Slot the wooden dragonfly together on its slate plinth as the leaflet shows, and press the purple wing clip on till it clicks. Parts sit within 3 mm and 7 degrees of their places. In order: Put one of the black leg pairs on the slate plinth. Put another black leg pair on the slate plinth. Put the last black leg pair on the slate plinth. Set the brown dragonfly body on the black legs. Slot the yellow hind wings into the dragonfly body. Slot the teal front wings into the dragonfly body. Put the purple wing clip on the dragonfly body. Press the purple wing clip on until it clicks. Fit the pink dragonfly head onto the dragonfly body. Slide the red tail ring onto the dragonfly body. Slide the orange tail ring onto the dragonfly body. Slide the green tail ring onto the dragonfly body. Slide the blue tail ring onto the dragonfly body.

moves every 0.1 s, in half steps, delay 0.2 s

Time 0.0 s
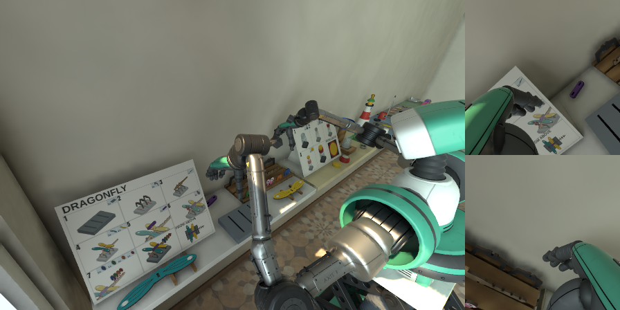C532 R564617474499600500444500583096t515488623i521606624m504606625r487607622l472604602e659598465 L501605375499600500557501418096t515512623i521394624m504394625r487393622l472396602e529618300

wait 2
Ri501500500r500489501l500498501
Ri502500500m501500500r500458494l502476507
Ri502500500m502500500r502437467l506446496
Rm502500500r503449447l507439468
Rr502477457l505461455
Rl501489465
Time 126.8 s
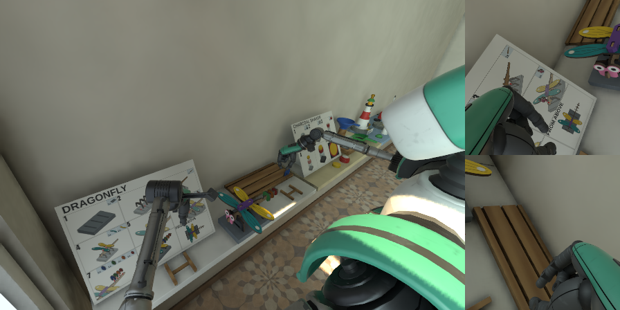C532 R570644464498600499408499538004t515533624i516561625m506543574r490540565l479539559e659596404 L467626361500600500506500400006t515468624i515438626m506456574r490460566l479461560e477592255

R541516555501538498500e503494502
R538522553501540498500
R535526550501538498500
R525530536501530498500
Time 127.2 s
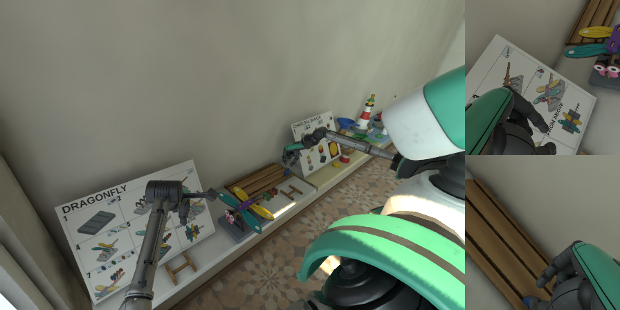C532 R579647477499600500422500563004t515533624i516561625m506543574r490540565l479539559e659595404 L467626361500600500506500400006t515468624i515438626m506456574r490460566l479461560e477593255

R514528520501522498500
R506518506501512498500
R502506501502504501500
hold
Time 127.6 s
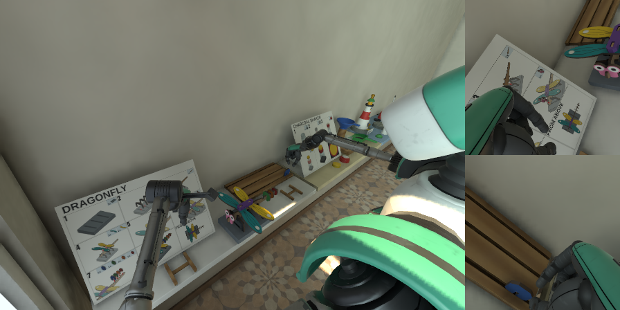C532 R584653483500600499437501577004t515533624i516561625m506543574r490540565l479539559e658597404 L467626361499600500506500400006t515468624i515438626m506456574r490460566l479461560e477592255

hold
R494512506
R490524513501500498500
R491530511
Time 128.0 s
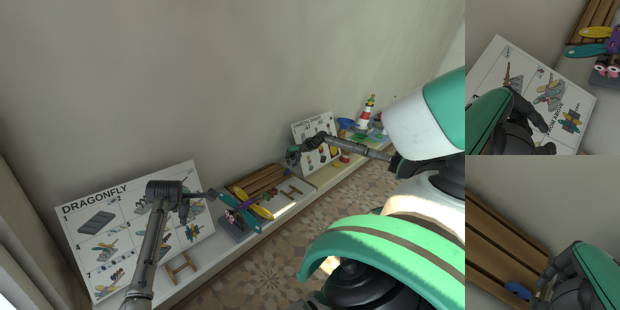C532 R584653483500600500437500578004t515533624i516561625m506543574r490540565l479539559e657598404 L467626361499600500506500400006t515468624i515438626m506456574r490460566l479461560e477592255

R496528507t500502500i500498500
R499526502t500504500i500495500
R500520500
R501512498t500504500i500495500
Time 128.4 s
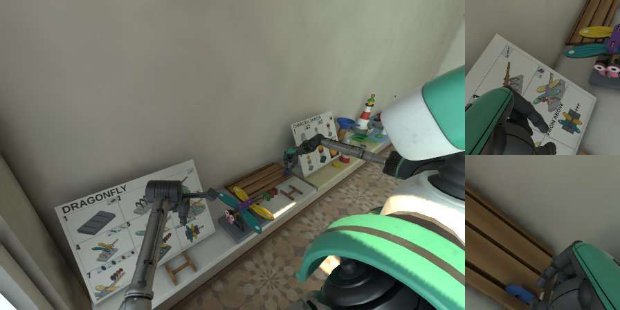C532 R582660485500600500437500578003t515533624i516560625m506543574r490540565l479539559e653601404 L467626361500600500506500400006t515468624i515438626m506456574r490460566l479461560e477592255

Rt500504500i500495500
Rt500504500i501495500
Rt501502499i501496498
R500496500t501506497i501492496m500500498r500501498l500500498
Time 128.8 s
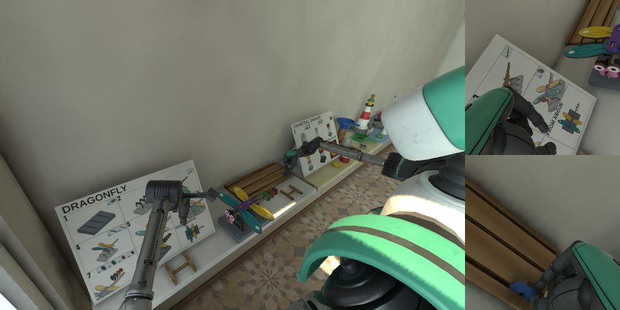C532 R582662485500600500437500578000t515537624i516556626m506543574r490540565l479539559e653601404 L467626361500600500506500400006t515468624i515438626m506456574r490460566l479461560e477592255

R500484500t502511496i502489495m500500497r500500497
R497466498500496500500t501511496m500500497r500500497l501500497
R490454485500484500500m500500497r500500497
R478448470499472502500m500500497r500500497l501501497
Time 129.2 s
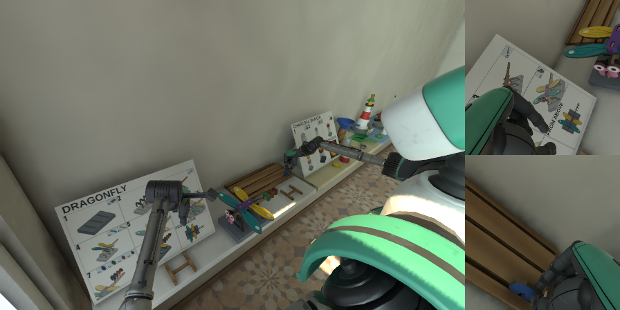C532 R582660485500600500437500578000t515538624i516554625m506543572r490540563l479539558e654600404 L467626361500600500506500400006t515468624i515438626m506456574r490460566l479461560e477592255

R470450456499466502500m500500497r500500497
R462452447499462502500
R459460440499460502500m500500497r500501497l500500498
R457464436499460502500
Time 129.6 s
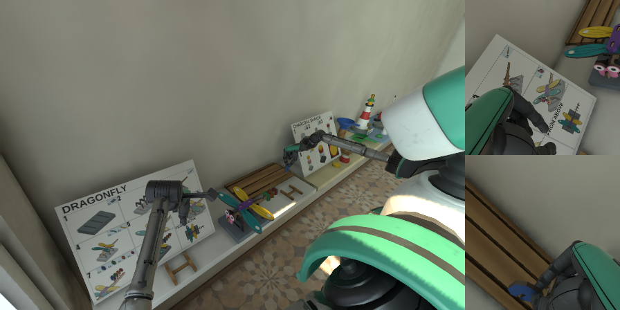C532 R577649478499600501423499563000t515538624i517554625m506543568r490540560l479540554e657597404 L467626361500600500506500400006t515468624i515438626m506456574r490460566l479461560e477592255

R455468435499460502500
R455470435499460502500m500500497r500501498l500501498
R453474434497460501500
R453476434497460501500
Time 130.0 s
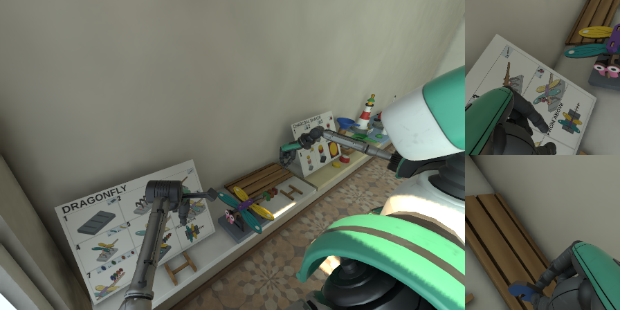C532 R568642465498600501408498539000t515538624i517554625m506543566r490541558l479540553e657596405 L467626361500600500506500400006t515468624i515438626m506456574r490460566l479461560e477592255

R453478434499460502500t502509497m500501499r499502499l500501499e481500507
R453480434499460502500
R454480433499460502500
R454486433499462502500
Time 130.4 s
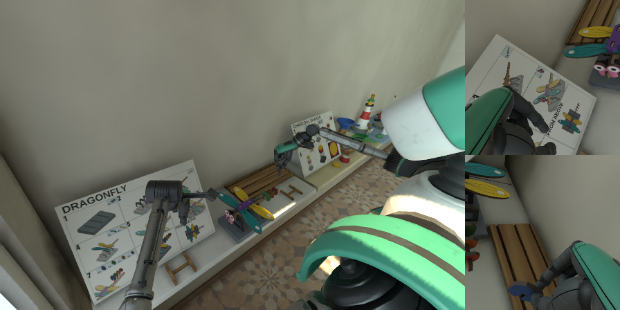C532 R559638453498600500401498514000t515538624i517554625m506544563r490542556l478541551e654597406 L467626361500600500506500400006t515468624i515438626m506456574r490460566l479461560e477592255

R452488433498462503500
R452490433499460502500
R453494432499460502500
R453502432499460502500
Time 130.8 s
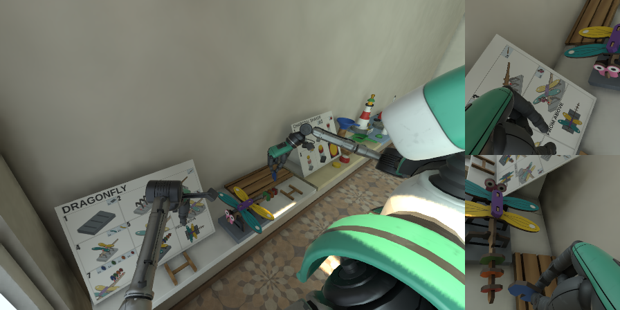C532 R548634437496600498402496482000t515538624i517554625m506544563r490543556l478542551e645600407 L467626361499600500506500400006t515468624i515438626m506456574r490460566l479461560e477592255

R455512435499462502500
R460522443499464502500
R472526462499472502500
R485528479499480502500
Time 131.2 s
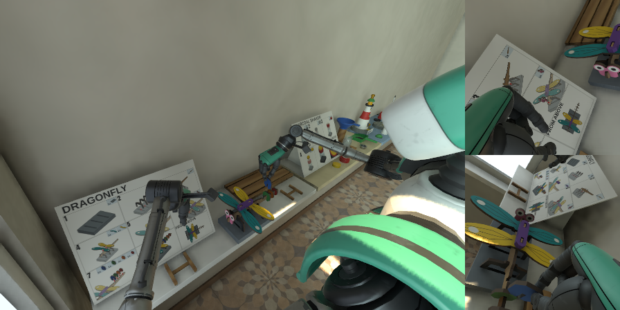C532 R538635423496600497411495455000t515538624i517554625m506544563r490543556l478542551e636603407 L467626361499600500506500400006t515468624i515438626m506456574r490460566l479461560e477592255

R495518492500490500500
R499508497500496500500
hold
hold
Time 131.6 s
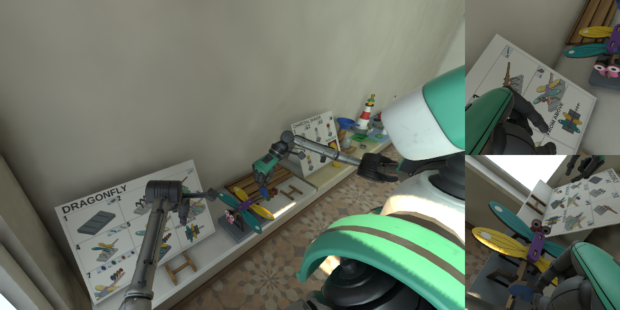C532 R535640419496600497417495444000t515538624i517554625m506544563r490543556l478542551e632605407 L467626361500600500506500400006t515468624i515438626m506456574r490460566l479461560e477592255

R501504498
R501510498502502501500
R501512498
R500510500
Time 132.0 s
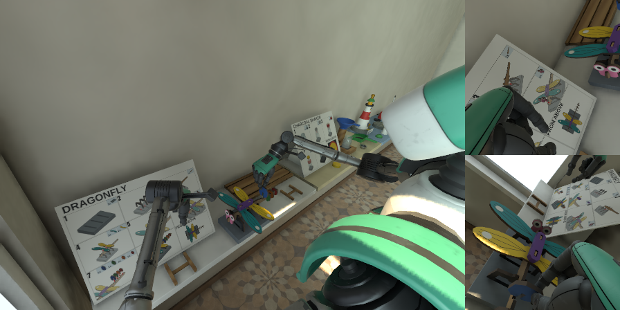C532 R535641418496600497418495444000t515538624i517554625m506544563r490543556l478542551e633605406 L467626361500600500506500400006t515468624i515438626m506456574r490460566l479461560e477592255

R500512500
R500516500
R500520500
R500520500t502507498i501492497
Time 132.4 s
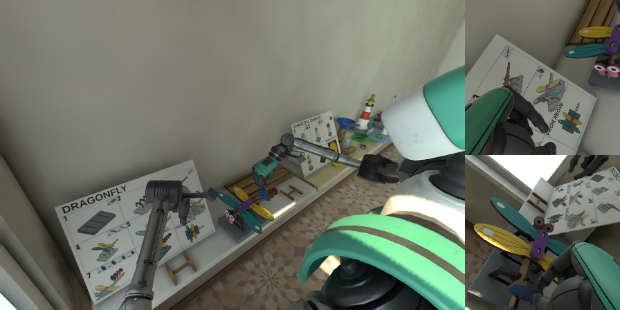C532 R535643418495600497417495444000t515538624i517554625m506544563r490543556l478542551e633606406 L467626361500600500506500400006t515468624i515438626m506456574r490460566l479461560e477592255

R500518500t500502499i500497499
R500514500t500499500i500501500
R500512500t500499500
R500510500t500499500i500502500
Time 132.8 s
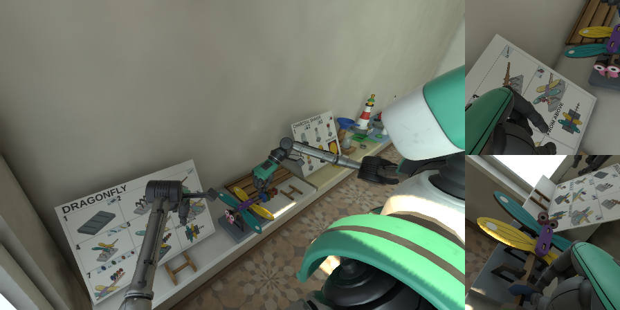C532 R535648419495600497417495444000t515537624i516554625m506544563r490543556l478542551e633607405 L467626361500600500506500400006t515468624i515438626m506456574r490460566l479461560e477592255

Rt500498500i500502500
Ri500502500
Ri499503500m500500501r500499501l500500501
R501500498i499503500m500500504r500498504l500499504
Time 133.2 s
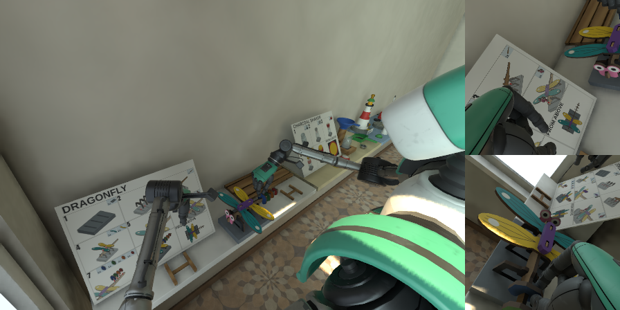C532 R535649419495600497417495444000t515535624i517557625m506544563r490543556l478542551e633608405 L467626361500600500506500400006t515468624i515438626m506456574r490460566l479461560e477592255

Rt500499500m500499504l501497504
R500494500t500495500i499505500m500499507r500499506l501499504
R500478500t500490501i499509500m500500505
R502460501m500501504r500500504l500500502
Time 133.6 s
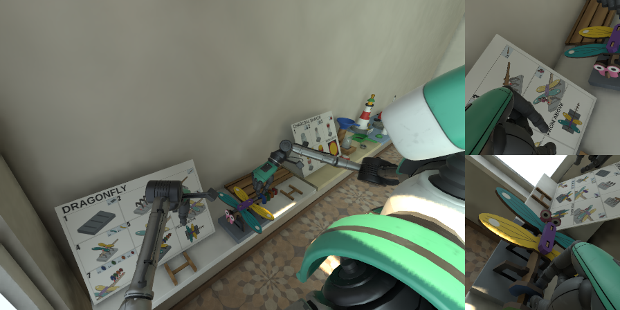C532 R535649418495600497417495444003t515534624i516560625m506544567r490541559l478540554e633608405 L467626361500600500506500400006t515468624i515438626m506456574r490460566l479461560e477592255

R507444500m500500502l500500502
R520434502i500502500m500500503r500500502e519474514
R542430504i500501500r500500502l500500502
R562432505
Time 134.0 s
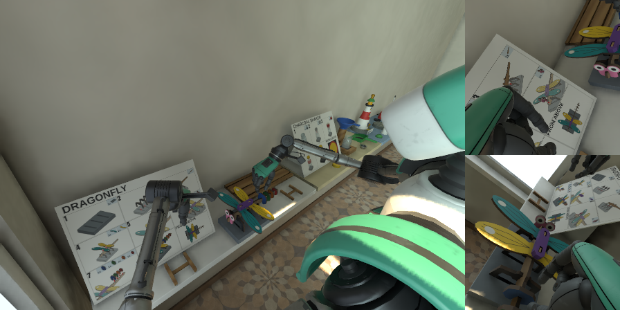C532 R536642418495600497417495444016t515525625i515568625m506544572r490541564l478540557e633606406 L467626361500600500506500400006t515468624i515438626m506456574r490460566l479461560e477592255

R576444506r500499501
R573460507l501500501
R558474505
R536482503l501499501
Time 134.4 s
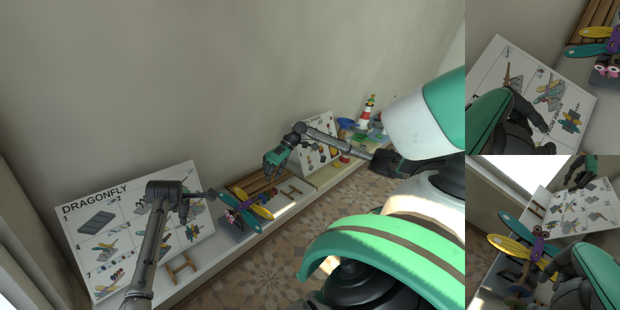C532 R549627420495600498417495444017t515524625i515569625m507544574r490540566l478540559e647598407 L467626361500600500506500400006t515468624i515438626m506456574r490460566l479461560e477592255

R515492502
hold
R500500500
hold
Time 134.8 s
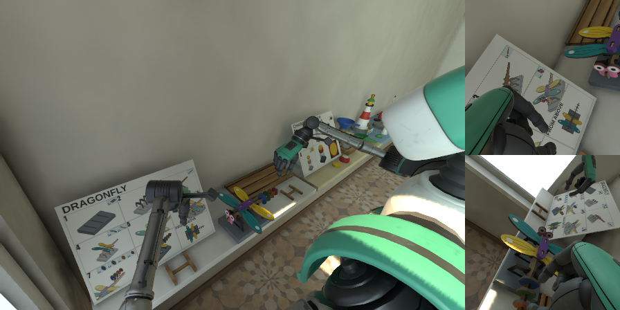C532 R556624421495600498417494444017t515524625i515569625m507544574r490540566l479539560e651596407 L467626361500600500506500400006t515468624i515438626m506456574r490460566l479461560e477592255

hold
hold
hold
hold
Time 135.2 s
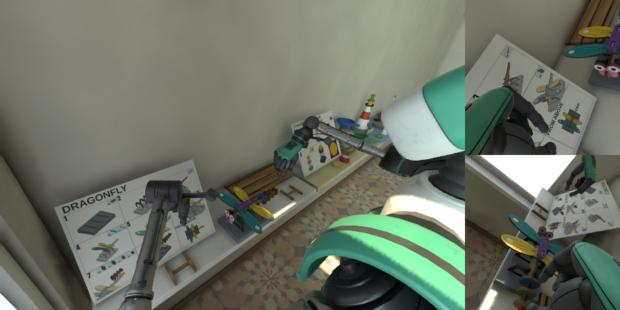C532 R556624421495600497417495444017t515524625i515569625m507544574r490540566l479539560e651596407 L467626361500600500506500400006t515468624i515438626m506456574r490460566l479461560e477592255

hold
hold
hold
hold
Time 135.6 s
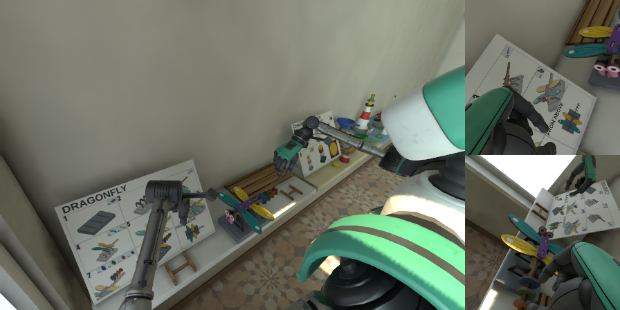C532 R556624421495600497417495444017t515524625i515569625m507544574r490540566l479539560e651597407 L467626361500600500506500400006t515468624i515438626m506456574r490460566l479461560e477592255

done
